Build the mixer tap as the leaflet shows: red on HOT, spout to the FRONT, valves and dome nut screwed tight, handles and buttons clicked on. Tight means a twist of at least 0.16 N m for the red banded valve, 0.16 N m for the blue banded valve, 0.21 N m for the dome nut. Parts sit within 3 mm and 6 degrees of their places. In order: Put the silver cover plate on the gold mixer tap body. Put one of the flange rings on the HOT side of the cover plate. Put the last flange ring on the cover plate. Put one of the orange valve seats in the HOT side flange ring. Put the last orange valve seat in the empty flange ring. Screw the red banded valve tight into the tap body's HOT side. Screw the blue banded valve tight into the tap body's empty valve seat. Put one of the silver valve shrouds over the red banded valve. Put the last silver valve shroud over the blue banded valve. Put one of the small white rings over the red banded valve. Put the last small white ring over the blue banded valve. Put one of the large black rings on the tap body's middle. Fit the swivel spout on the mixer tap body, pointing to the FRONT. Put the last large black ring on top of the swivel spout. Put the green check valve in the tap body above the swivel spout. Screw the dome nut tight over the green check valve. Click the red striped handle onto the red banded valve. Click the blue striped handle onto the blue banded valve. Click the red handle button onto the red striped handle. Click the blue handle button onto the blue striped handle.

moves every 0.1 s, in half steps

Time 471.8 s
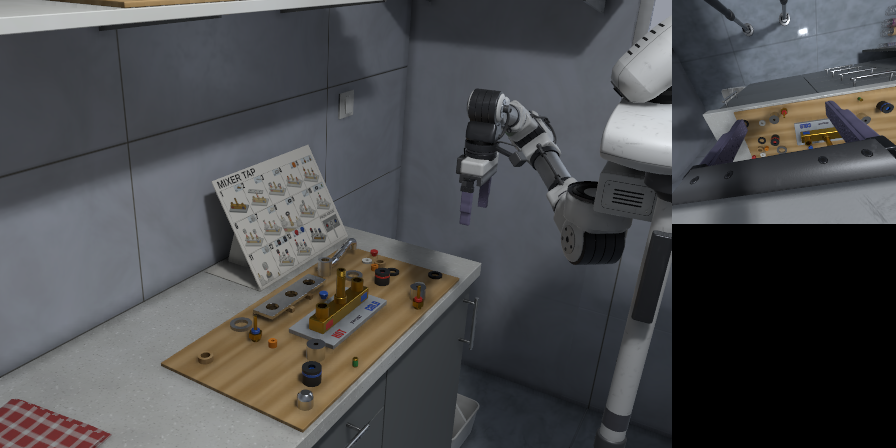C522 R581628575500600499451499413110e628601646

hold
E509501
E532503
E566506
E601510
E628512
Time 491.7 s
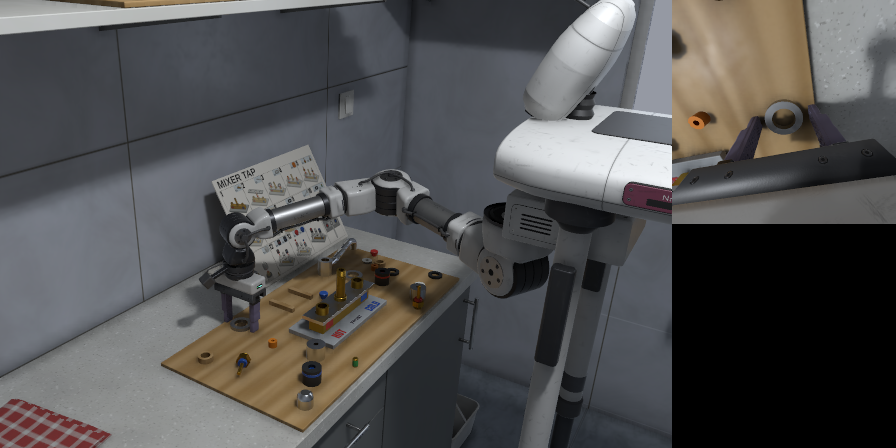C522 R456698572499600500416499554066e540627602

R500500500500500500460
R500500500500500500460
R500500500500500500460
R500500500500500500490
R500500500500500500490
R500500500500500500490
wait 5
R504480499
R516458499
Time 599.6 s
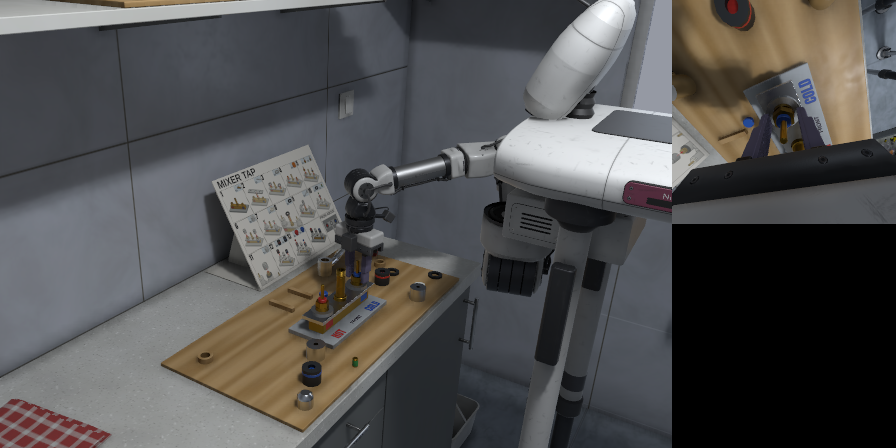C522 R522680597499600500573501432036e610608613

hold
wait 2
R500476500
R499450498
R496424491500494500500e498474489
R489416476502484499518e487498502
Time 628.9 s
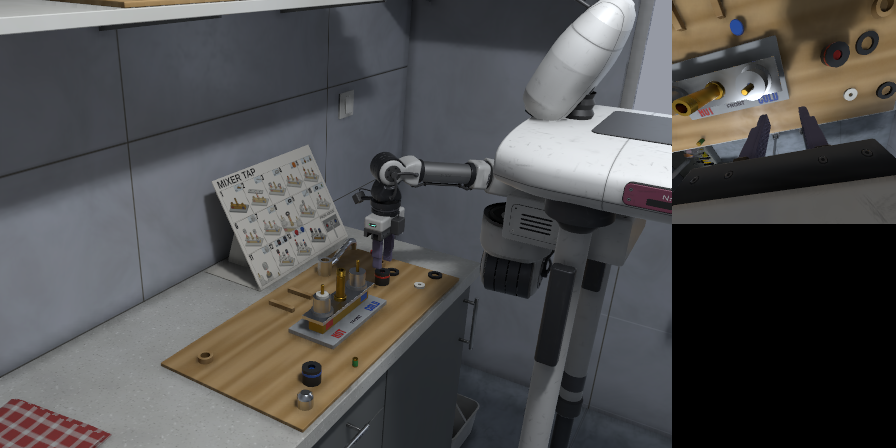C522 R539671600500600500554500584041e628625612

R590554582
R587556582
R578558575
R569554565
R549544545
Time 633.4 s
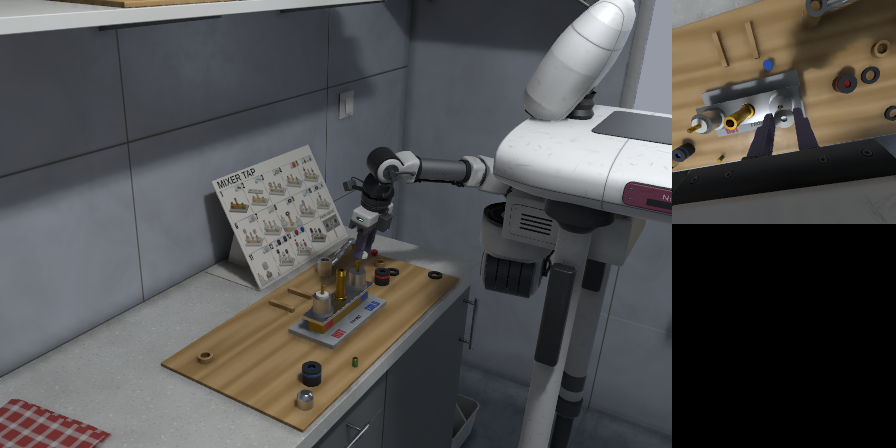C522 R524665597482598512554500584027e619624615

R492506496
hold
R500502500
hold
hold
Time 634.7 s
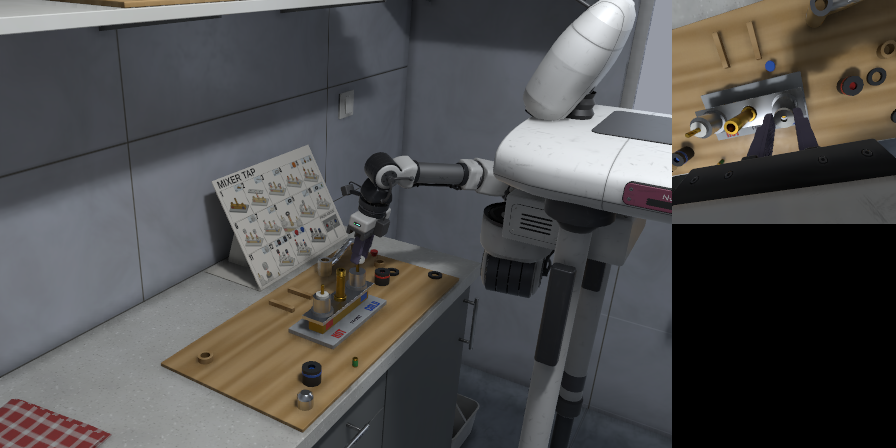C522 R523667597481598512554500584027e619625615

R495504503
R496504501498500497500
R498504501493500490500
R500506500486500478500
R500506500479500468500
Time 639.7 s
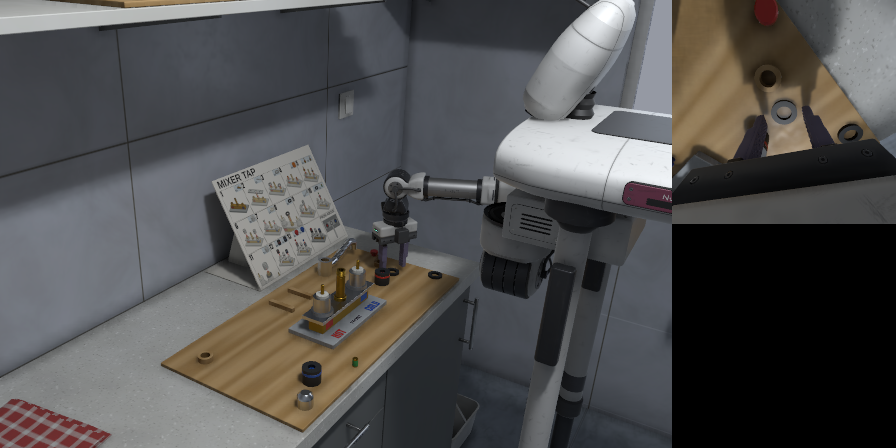C522 R549695642500600501589500545050e633632610

R500524500
R500516500
hold
hold
R500500500498500501460
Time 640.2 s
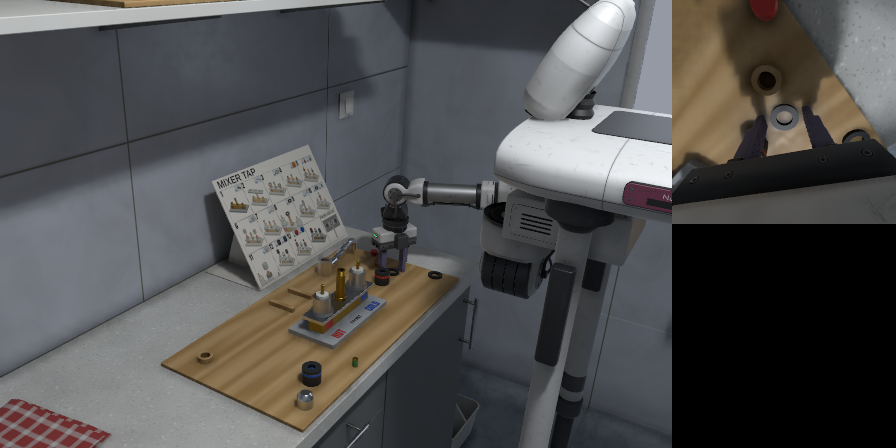C522 R549698642500600501589500545050e633634610

R500500500498500501460
R500500500500500500460
R500500500500500500460
hold
hold
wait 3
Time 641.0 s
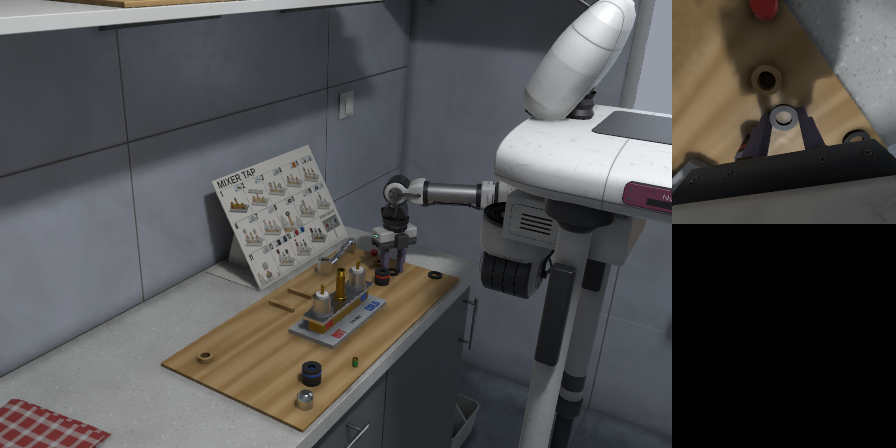C522 R549698642500600500589500545037e633634610

R500474500
R498444497
R491410482503500501500
R480394463
R466394441504500502500e486448500
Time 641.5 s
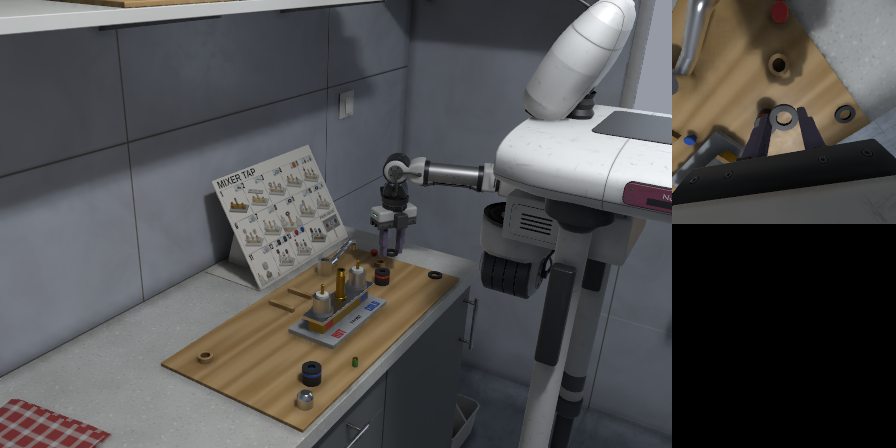C522 R546679637499600502589500545037e633625610

R454408423504500502500e478452503
R446426406507500503500e468458506
R439440396507500503500
R437456390507500503500
R436468389508500504500
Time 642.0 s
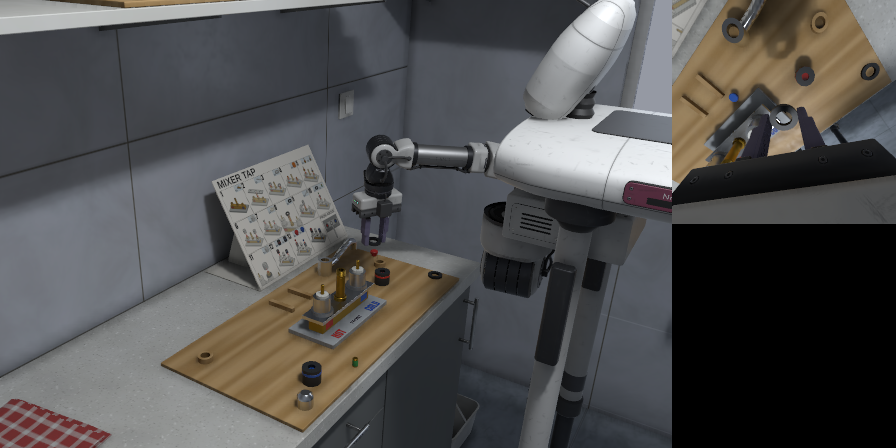C522 R531663612496600508589500545037e624614611

R434480385508500504500
R433488386506500506500
R436500391505500504500
R444508403505500504500
R459514431505498504500
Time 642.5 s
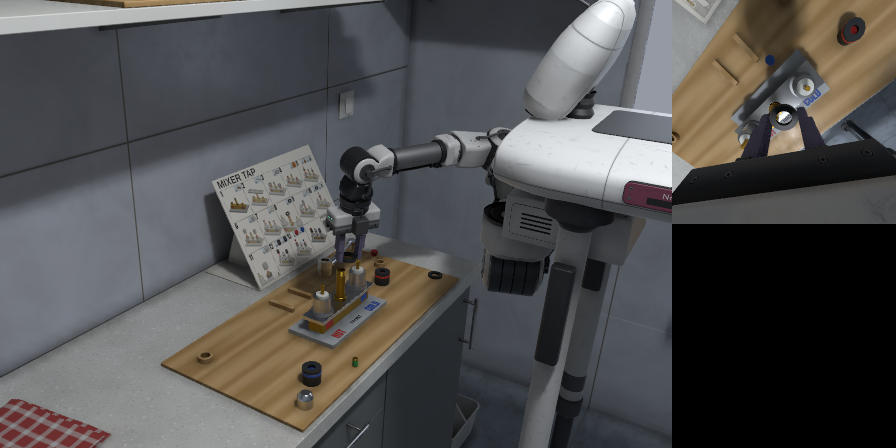C522 R516661587493599514589500545037e603604613

R475516459
R490512481
R495506492
hold
hold
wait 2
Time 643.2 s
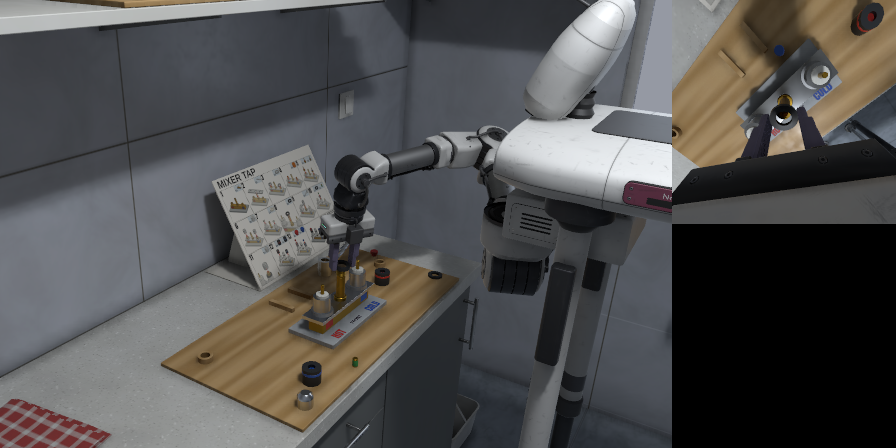C522 R512664581492599515589501546037e597603613

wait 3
R498504501
R498510501502502499500
R498512501e493510504
R498508501e495510503
R497506502e499506503
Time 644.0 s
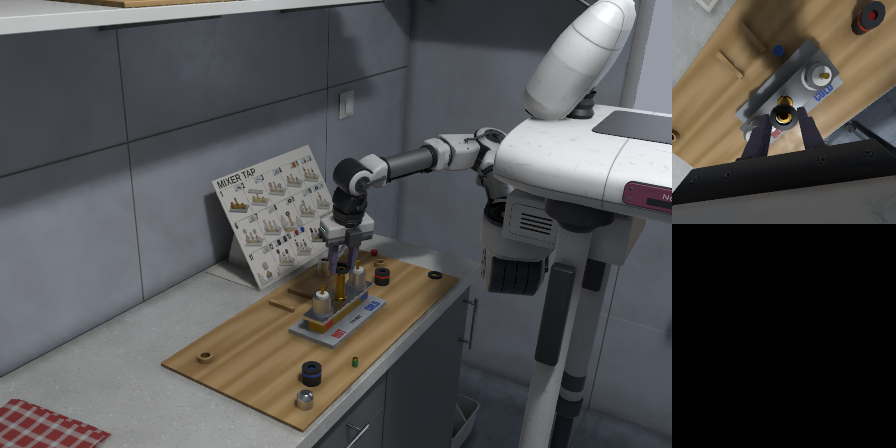C522 R512666581492599515589500545037e596605614

R498504504
R498504504
R498506504
R498506501
R499506498
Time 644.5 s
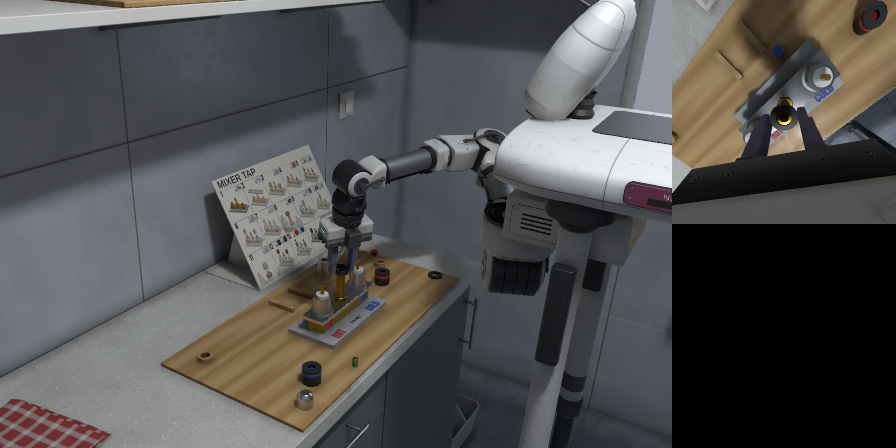C522 R512667582493599515589500545037e596605614

hold
hold
hold
R501504497
R502508496
R502512496
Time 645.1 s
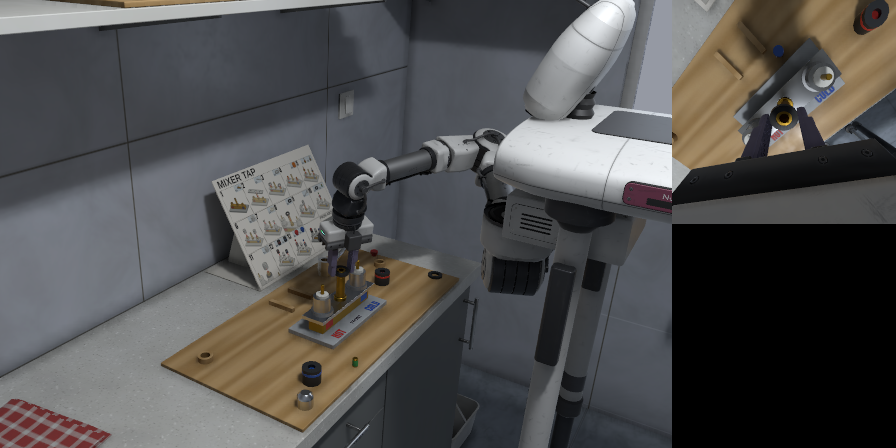C522 R512668581492598516589500545037e596605614

R502514496497498499500
R500512500493498497500
R497508502487500494500
R497504502483500492500
R498504501482500490500
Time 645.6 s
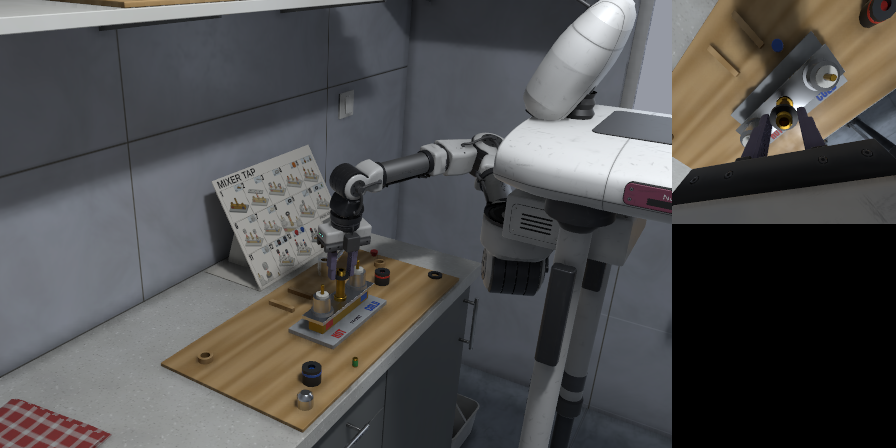C522 R512670581495599510589500545037e595608615

R498506501486500493500
R500506500489500495500
hold
hold
hold
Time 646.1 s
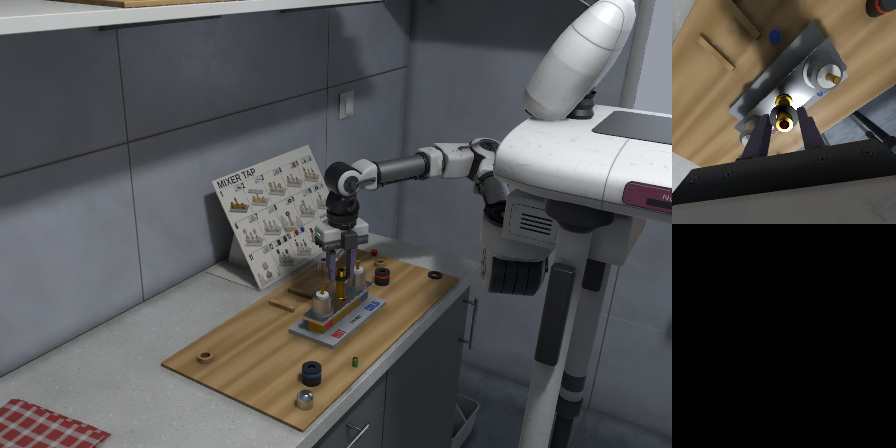C522 R512671581500600500589500546037e595611616

R500516500
R500532500
R500544500
R499546498500500500512
R499538498
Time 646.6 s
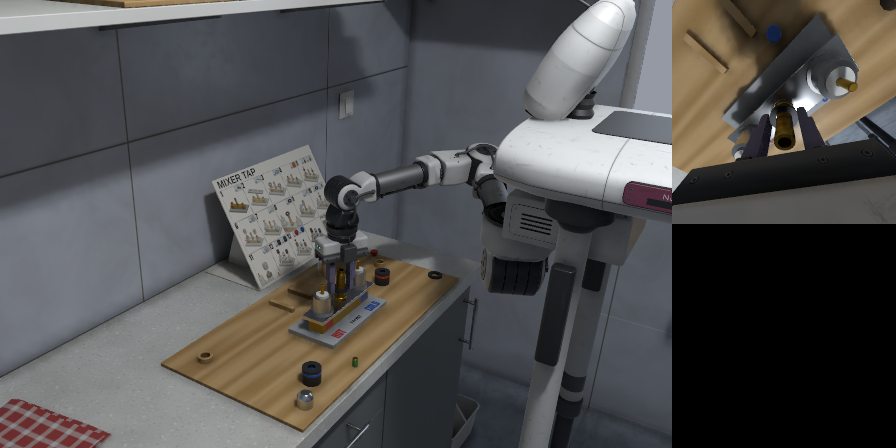C522 R512680581500600500589500546037e594614617

R498526501
R498512501
R500504500
hold
hold
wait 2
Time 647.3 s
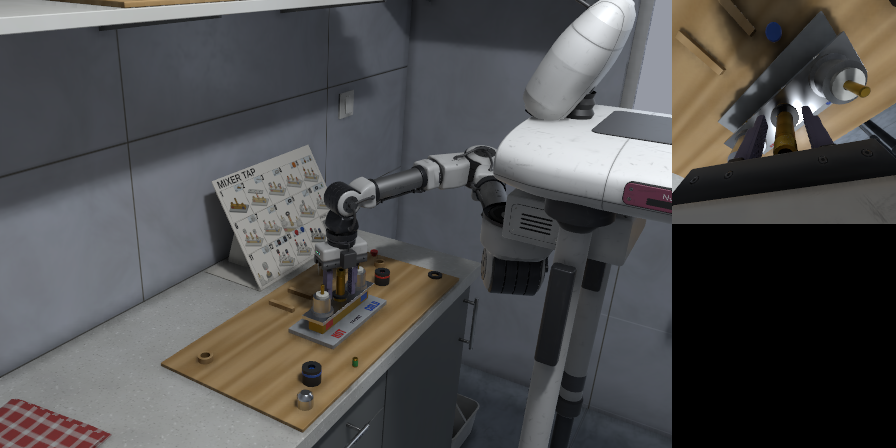C522 R512682581500600500589500546049e594615617

R500472500
R499440503
R499404510
R498384518500498500500e510456486
R495374532500494500500e508460487
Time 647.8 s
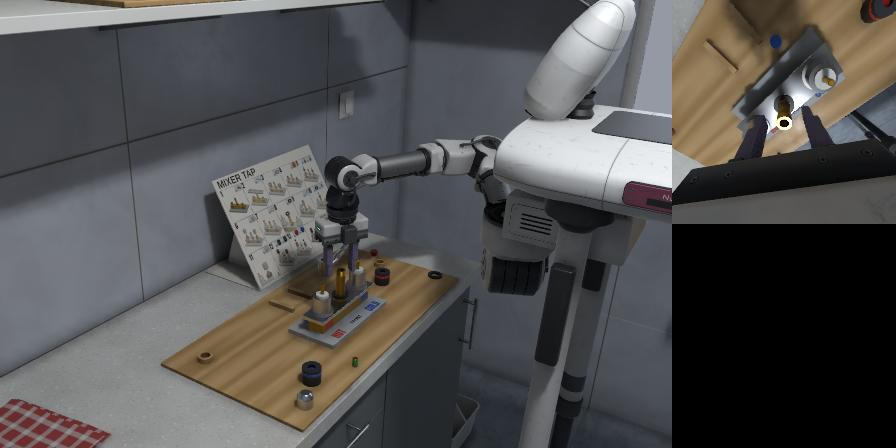C522 R512668583499600500589500546049e596608615

R493376548499488498500
R490386569499484498500
R486404588500480500500
R480434609500476500500
R478466622500474500500
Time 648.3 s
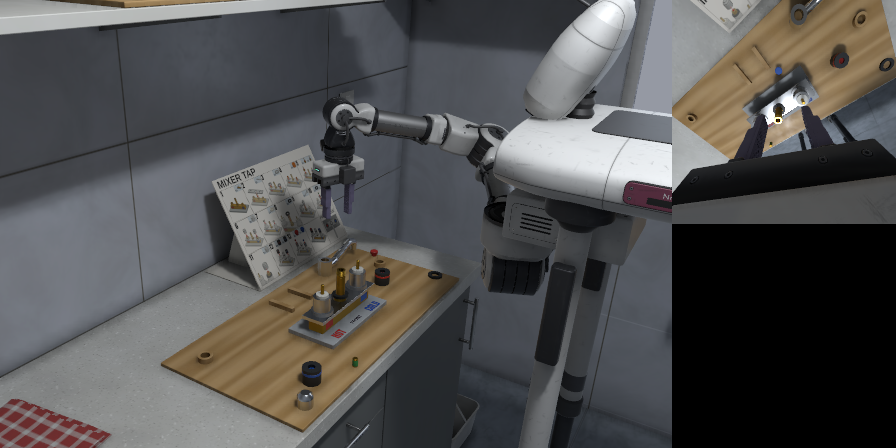C522 R509638602499600500581500559049e595602613

R478510627500474500500
R480548623500474500500
R484582606502476499500
R487604590503480501500
R488620570503486501500
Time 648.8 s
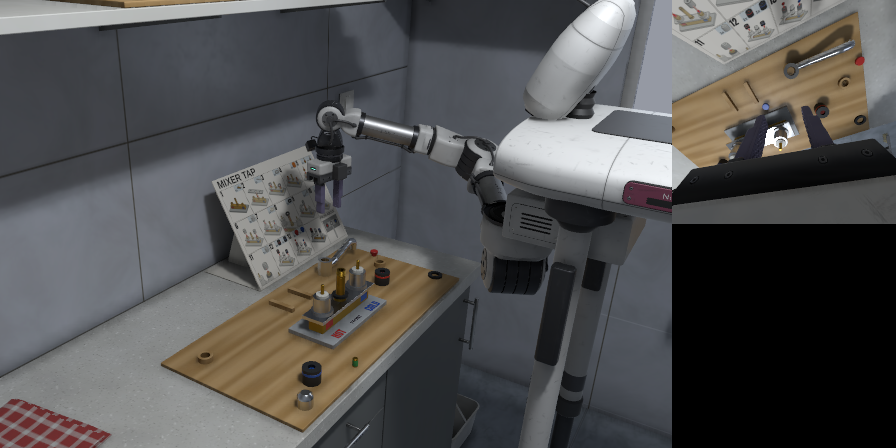C522 R505651630500600500567500574049e591612616

R491630552501490502500
R493630533501492502500
R497620521
R498590508
R499558503
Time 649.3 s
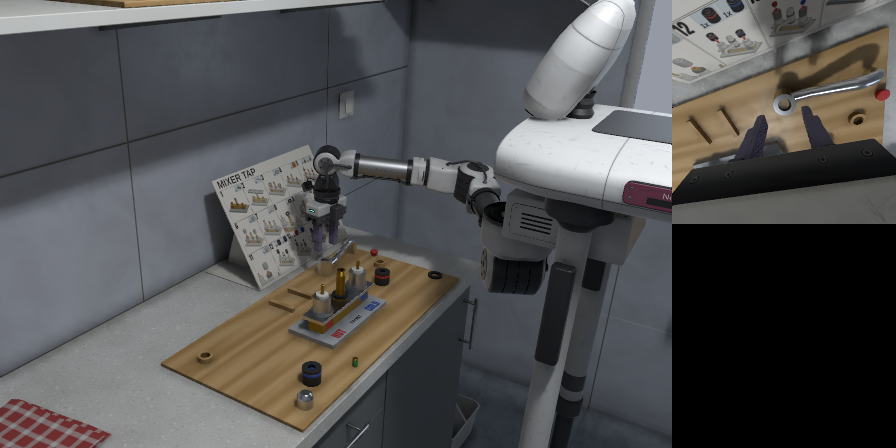C522 R503680639499600500563500578049e591627619

R500528500
R500512500
R500504500
hold
hold
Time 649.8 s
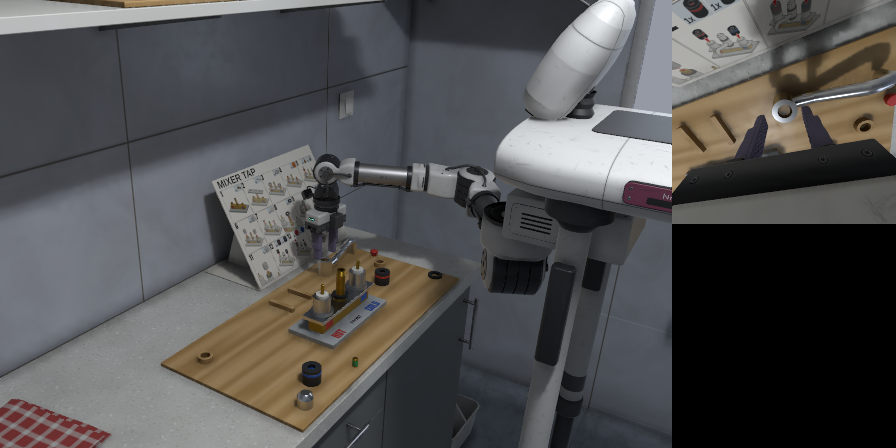C522 R503684639499600501563500578049e592629619

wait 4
R500504500498494501500
R501508502495488503500
R501514502493484504500
R501518502493486504500
R500524500
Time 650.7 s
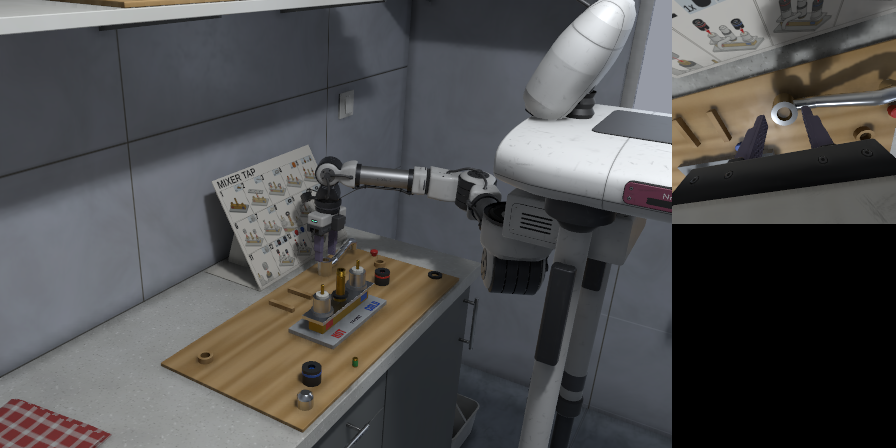C522 R504687639497600497555505583049e593632619

R500524500498496501500
R500516500
R500506500
hold
R500500500500500500460
R500500500500500500460
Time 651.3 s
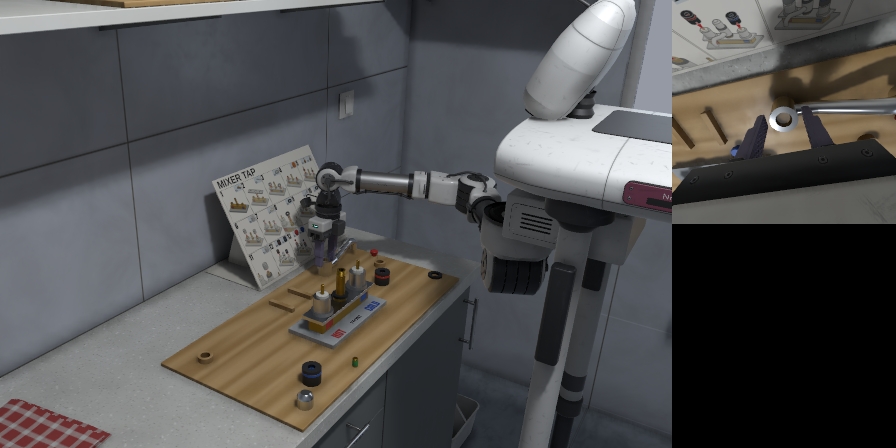C522 R504690639496600496553505584049e593633620

R500502500500500500460
hold
R500502500500500500490
R500500500500500500490
R500502500500500500490
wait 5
R500490500
R500476500e502492499
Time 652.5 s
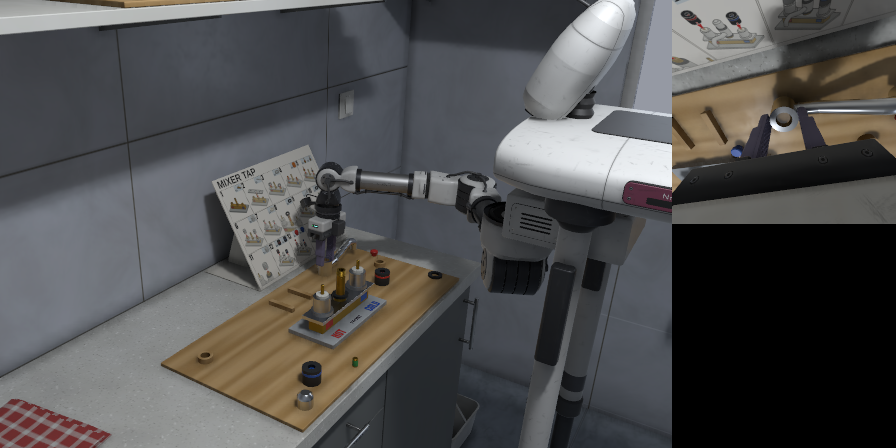C522 R503689639496600496553505584038e593633620

R500454500e502486499
R502442496500504500500
R505426478502518499500
R509422451503536501500
R514420419503560501500
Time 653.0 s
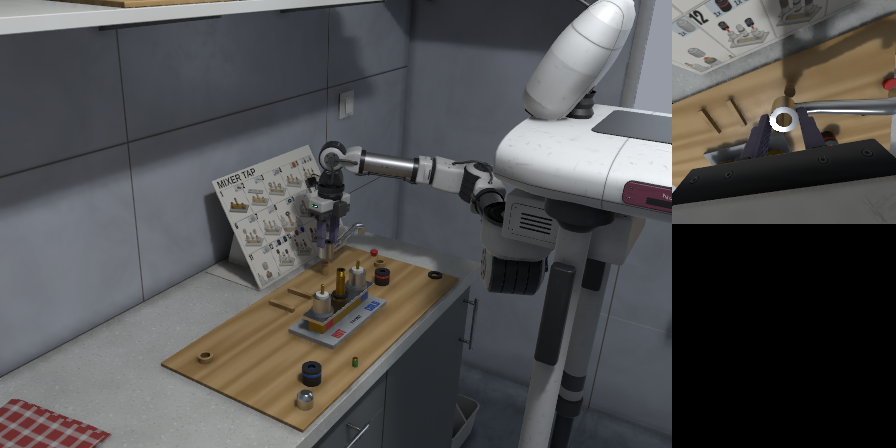C522 R505673632495600497568505573038e595626619

R520428396503580501500
R521436383501592502500
R522442378499596503500
R523446375499596506500
R523454375499596506500
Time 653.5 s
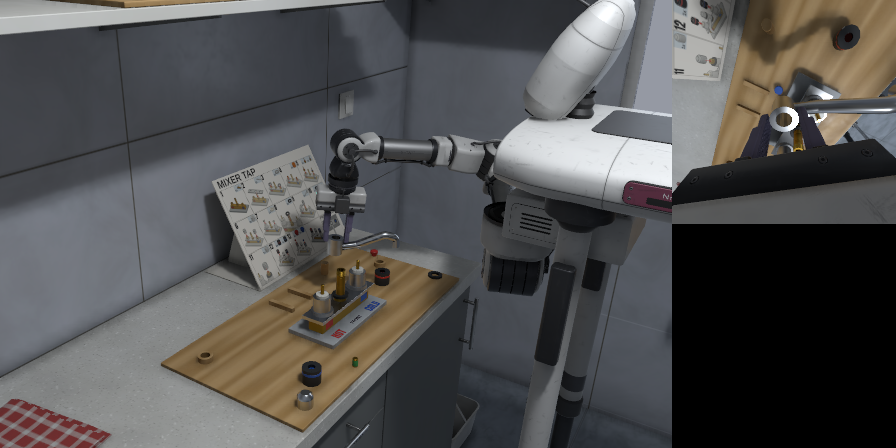C522 R510657602491600503600509501038e603611616

R522466378497596507500e507438478
R520478389497590507500e492472491
R515496421496562505500e488496500
R508510454497534502500e491504504
R503514479498514501500
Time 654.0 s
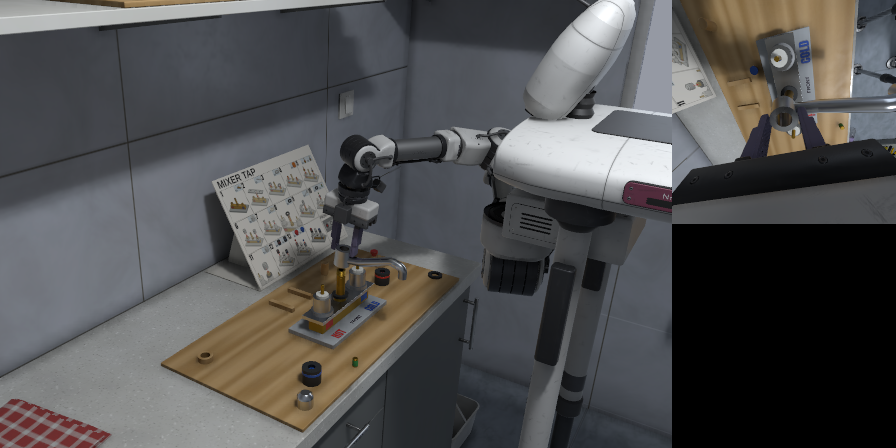C522 R513655581489599507584513447038e602604613

R501508490
hold
R500500500499500498500
R500498500
hold
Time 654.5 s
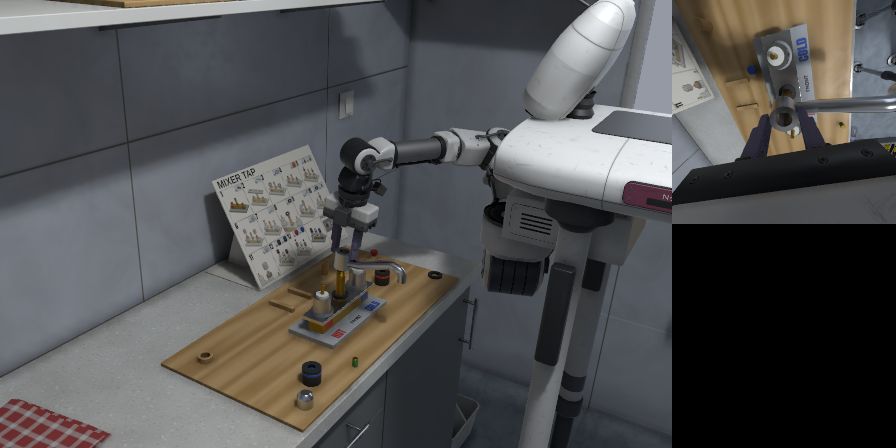C522 R513656581489599507584513447038e602604613

hold
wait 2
R502504499497502499500
R501510497
R499510498498502501500
R498506501
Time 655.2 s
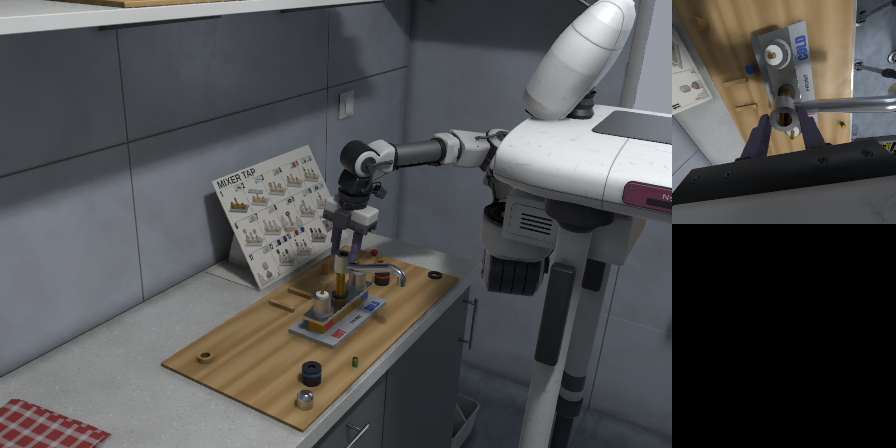C522 R513657580488599506583513446038e602605614

R498504504
R497504502
R496504501
R497504499
R500502500497500495500
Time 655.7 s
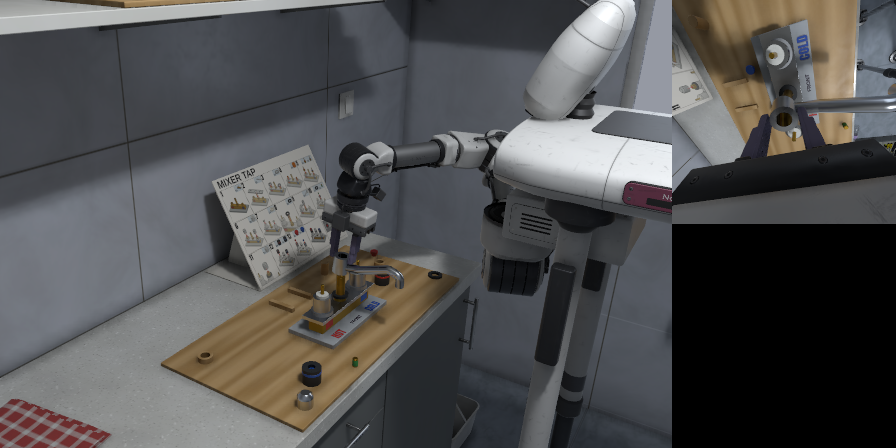C522 R512659581488599506583513445038e601605614

R502502499496500493500
R502502499496500493500
hold
hold
R502504499
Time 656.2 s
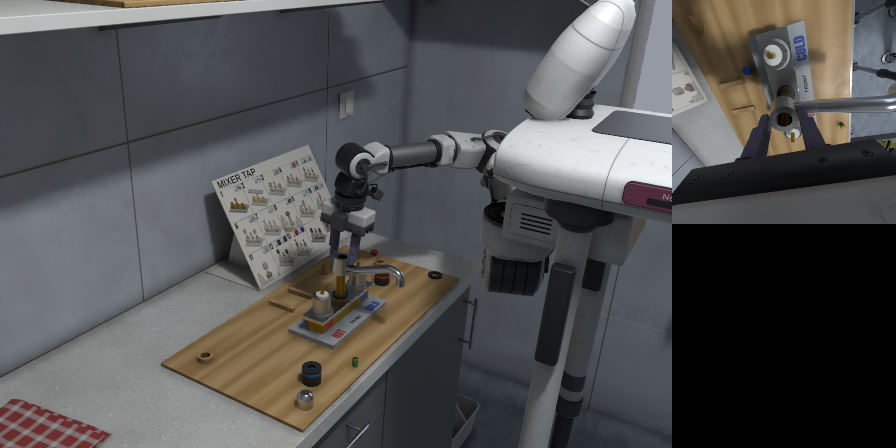C522 R512659581491600504583509445038e600606614

R503510498
R503512498
R503510498
R502508499
R498508501497498495500
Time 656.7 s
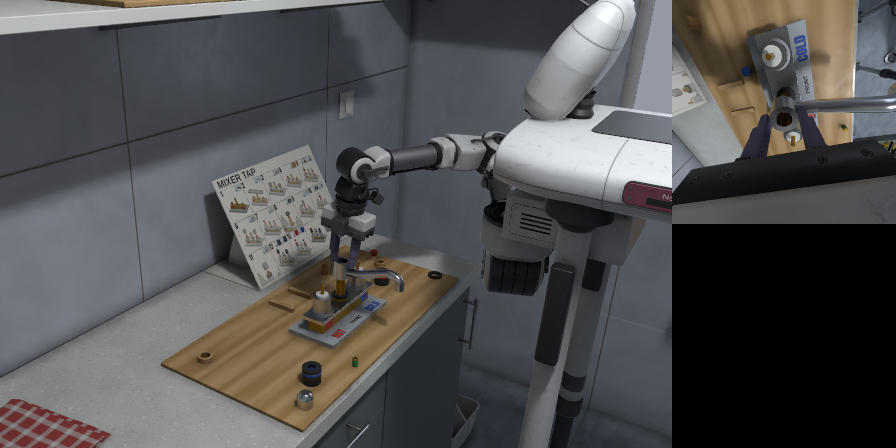C522 R513662581491599504583510445038e600607614

R496506501492498488500
R496506501489500483500
hold
hold
R500498500
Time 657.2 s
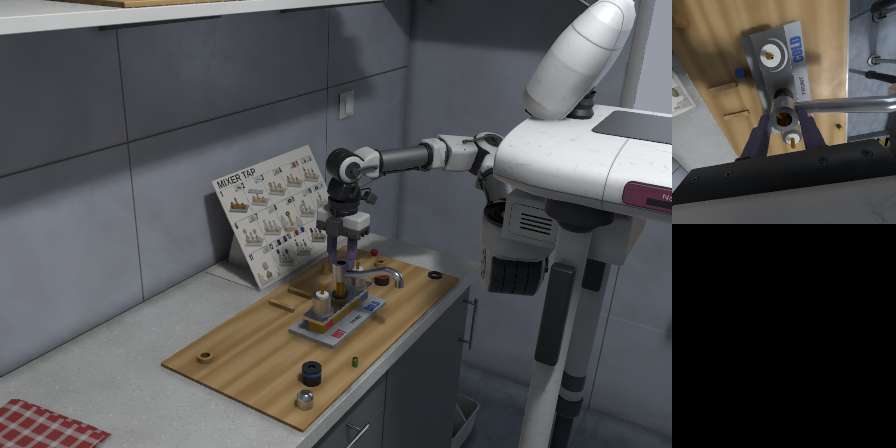C522 R512663581499600499584501445038e596607615

hold
R500498500499500498500
hold
R500500500
R500512500
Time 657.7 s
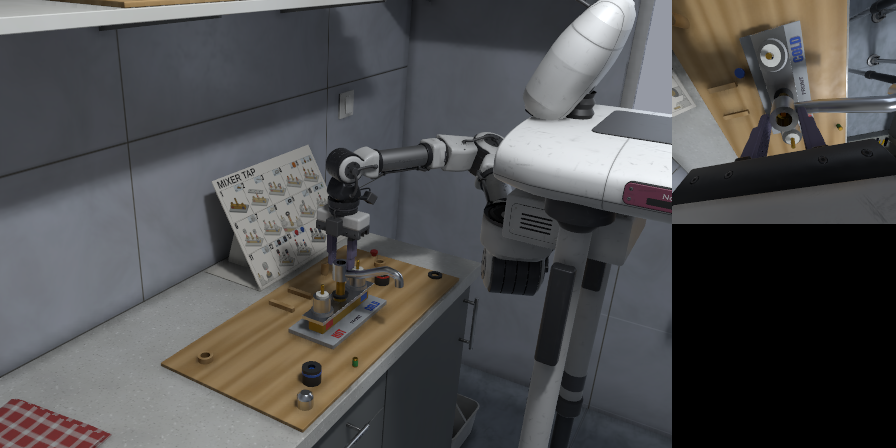C522 R512663581499600499584501445038e596607615

R500526500
R500536500
R502538499500500500510
R502530499
R500520500
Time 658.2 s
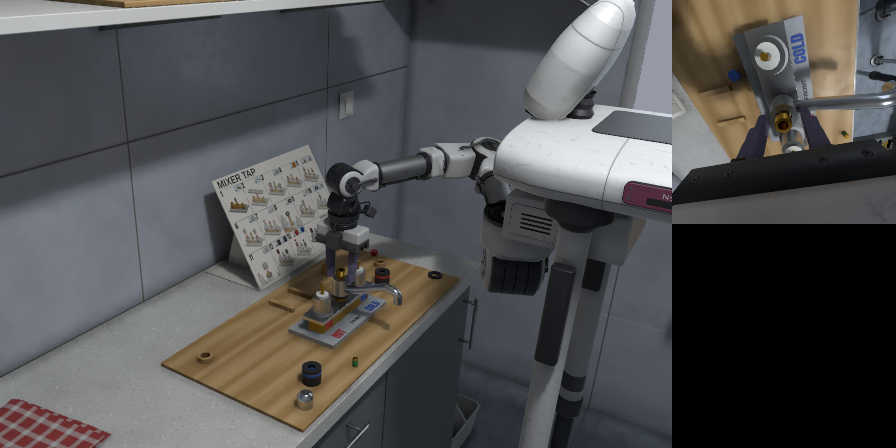C522 R512672581499600499584501445048e596610616

R500510500
hold
hold
R500500500
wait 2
R504476502
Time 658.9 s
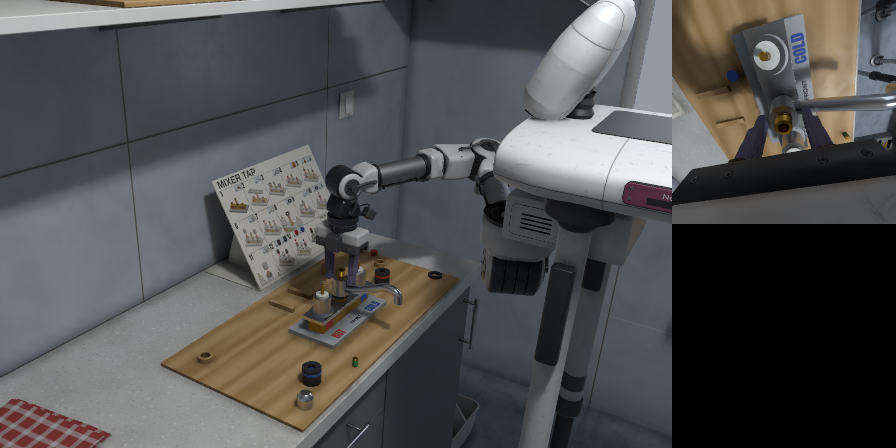C522 R512673581499600499584501445048e596611616

R512454511500500500503
R537446535e556492494
R567458561
R588480579
R595500583
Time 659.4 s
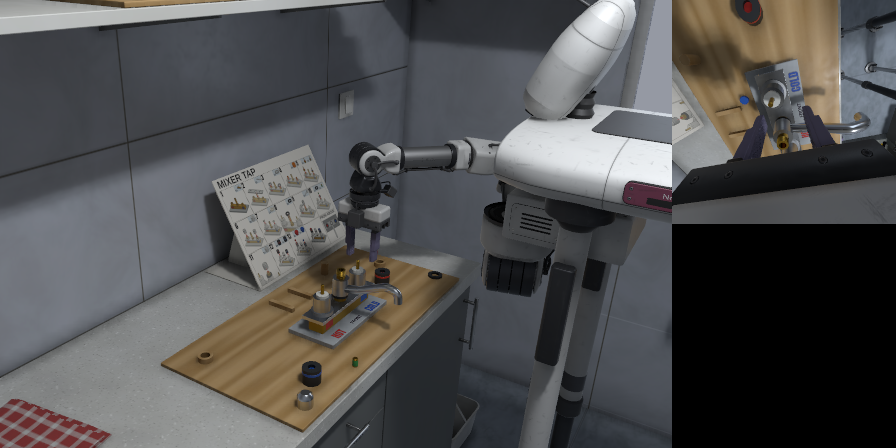C522 R526663594498600499584501445051e612610614

R595516583
R593526583e600538470
R593532583501500497500e592542468
R593536583
R590540582
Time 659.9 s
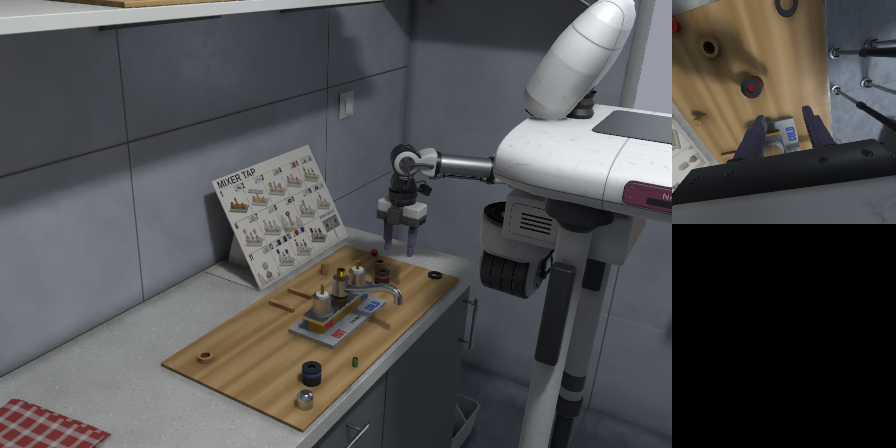C522 R551670615499600499584500445051e638620606

R589544580
R588550579
R584554577
R577556569
R566556560
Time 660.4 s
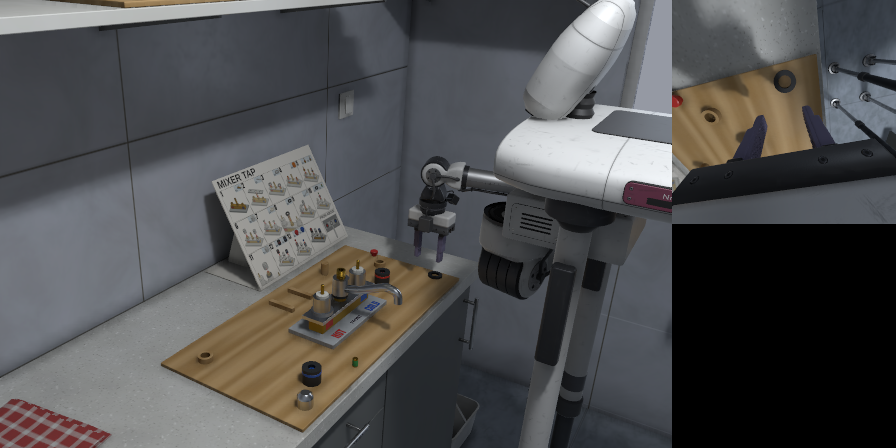C522 R572684634500600499584500445051e652628596

R545546540
R523534521
R508520509
R502510503
hold
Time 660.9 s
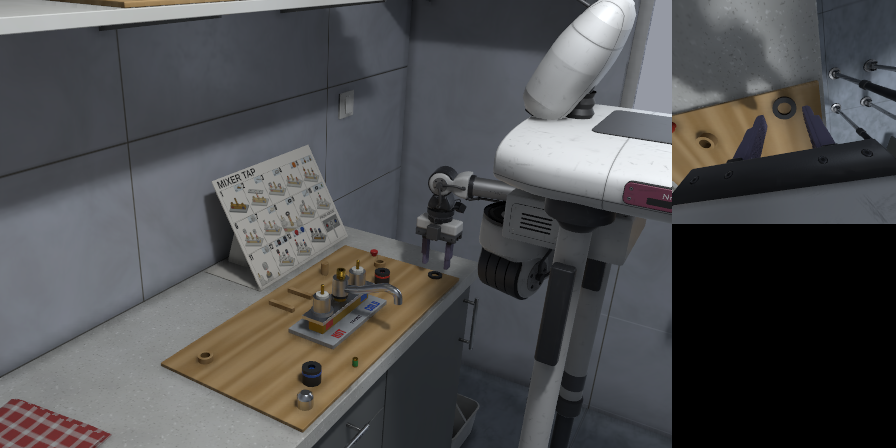C522 R577690638500600500584500445051e655632594

R500500500
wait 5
R500510500
R500520500
R499526498
R499526498
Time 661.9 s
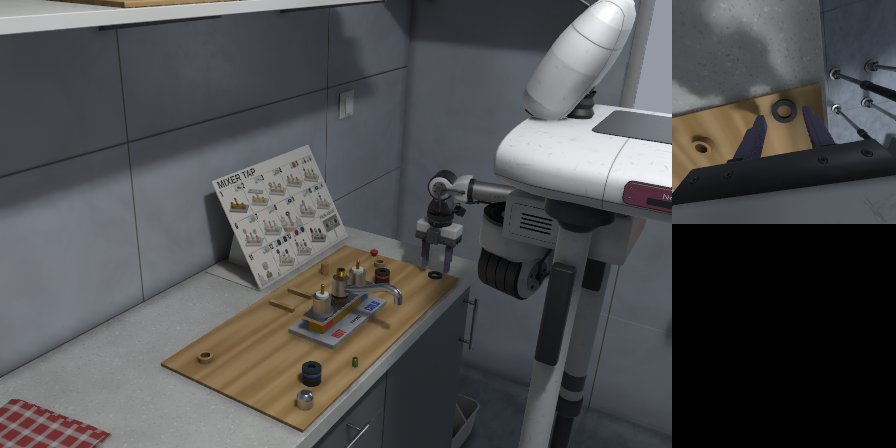C522 R577694638500600500584500445051e655634594

R499524498e501518502
R500522500e500518500
R500514500
hold
hold
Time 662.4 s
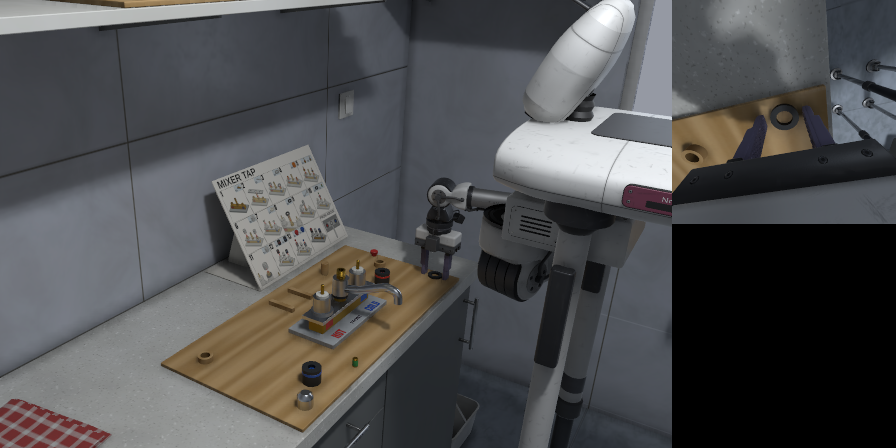C522 R577698638500600500584500445051e655637594

R500500500500500500460
R500502500500500500460
R500502500500500500460
hold
R500500500500500500462
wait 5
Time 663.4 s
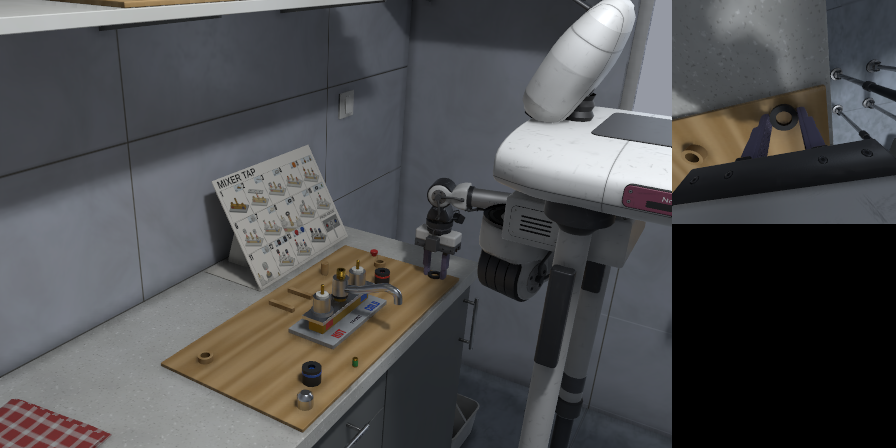C522 R577698638500600500584500445037e655637594

R494480494
R484458487502498499500
R460440464503496498500
R438436442505494497500
R421436427505494497500
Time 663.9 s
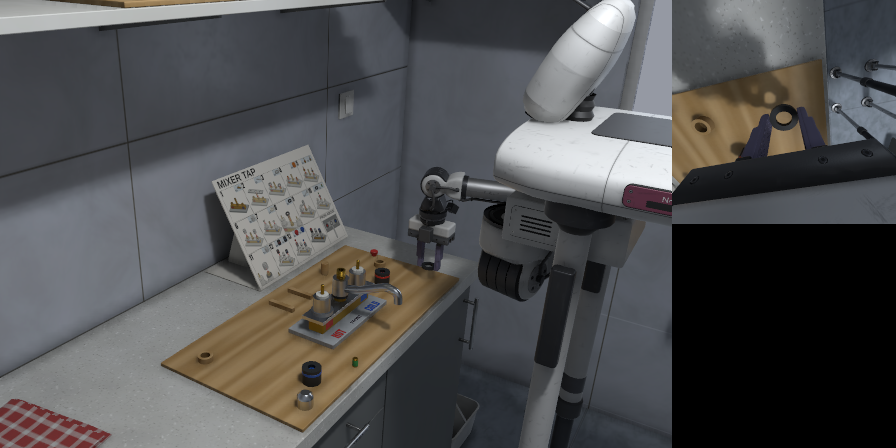C522 R569687632501600502585500447037e652630597

R416440423505494497500
R413442423506494498500e435464543
R413444423504492499500
R413448423503492498500
R412452421505494497500
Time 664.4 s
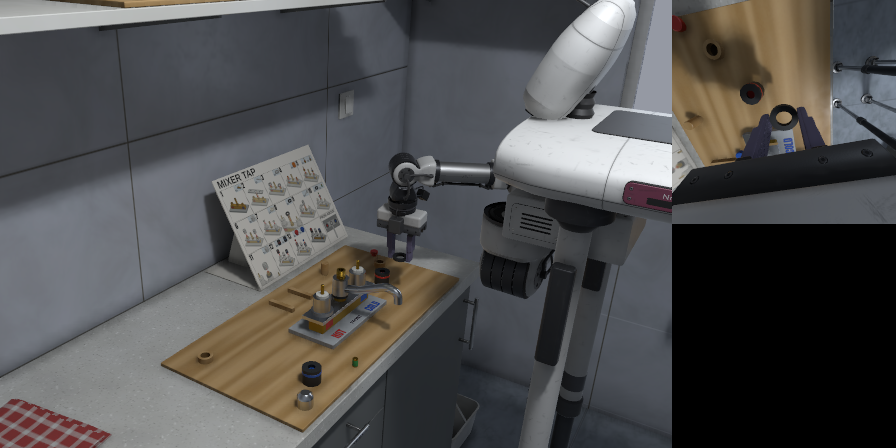C522 R547673612503600507588501452037e635620607

R411454420505494497500
R411454420506494498500
R410460421505492497500
R408466419505492497500e373460514
R413480423505494497500e376470508
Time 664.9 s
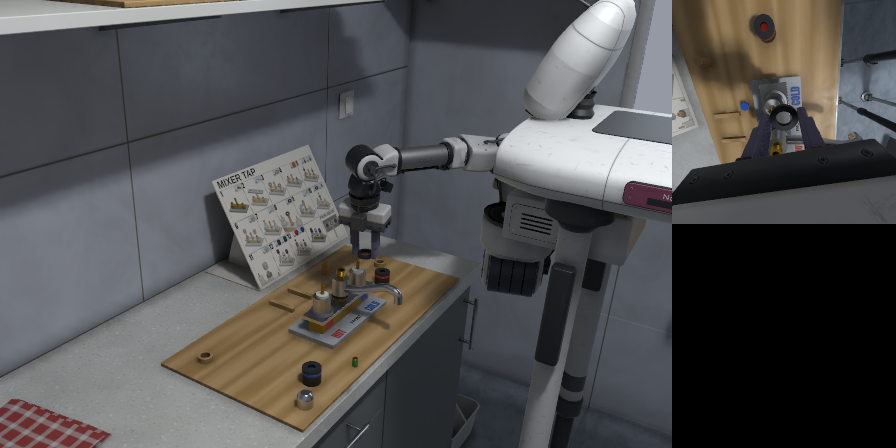C522 R524662592506599513591500458037e605606614

R423492431504494499500
R448508453
R472518475500498500500
R489518490500500500500
R495510496
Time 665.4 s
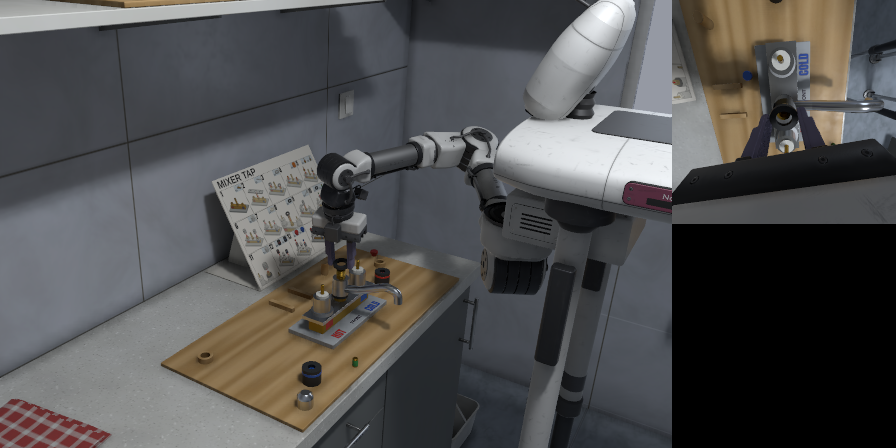C522 R512663581507599515592500460037e588604614

hold
hold
R501500502
hold
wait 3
R500506500
